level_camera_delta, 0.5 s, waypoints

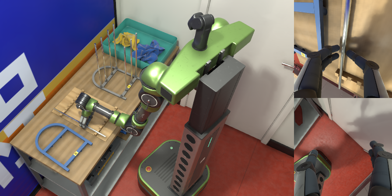R 560 1711 1516, 11 97 22, 94 -18 28, 126, tips 0 -75 146, 12 74 147, -12 74 147. L -346 1665 1015, -21 91 -36, 46 42 78, 16, tips 0 17 145, 12 -17 146, -12 -17 146. Base. Camera 2496, 2 80 60, 100 -3 0

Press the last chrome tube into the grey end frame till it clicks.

R500500500500500500500 L500500500500500500485t500491500i500509500m500507500 B500500500
